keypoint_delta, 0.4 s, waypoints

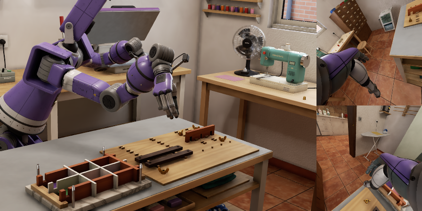R 73 423 1427, 35 92 -16, -30 -6 -95, 22, tips 15 28 124, 23 65 125, 6 65 125, -10 40 66. L -10 533 2296, 0 100 0, -100 0 7, 96, tips 15 12 123, 21 -106 124, 4 -106 125, -13 -107 122. Base. Camera 654, 1 27 96, 100 -4 0

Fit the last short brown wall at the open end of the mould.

R611465634502497531539490520t500500500r500500500 L500500500500500500500500500 B500500500
